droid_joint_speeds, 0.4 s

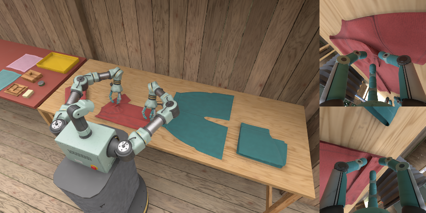R joints 98 28 -105 82 -101 122 10, 455 -168 54, -50 0 -87, -87 1 50, 33, tips 0 -24 147, 21 12 147, -21 12 146. L joints 98 19 -108 62 -103 124 -3, 524 152 56, -43 0 -90, 90 0 -43, 32, tips 0 24 147, 21 -12 147, -21 -12 147. Torso joints 243. Base. Camera -402 -613 1226, 62 26 -74, 35 -93 -3

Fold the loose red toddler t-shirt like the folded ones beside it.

[0.04, -0.02, 0.07, 0.00, -0.14, -0.21, 0.14, 0.77, 0.000, 0.000, 0.000, 0.000, 0.000, 0.000, 0.000, 0.000, 0.000, 0.02, -0.03, 0.07, -0.12, -0.10, -0.23, 0.12, 0.77, 0.000, 0.000, 0.000, 0.000, 0.000, 0.000, 0.000, 0.000, 0.000, 0.000, 0.000, 0.000, 0.000]
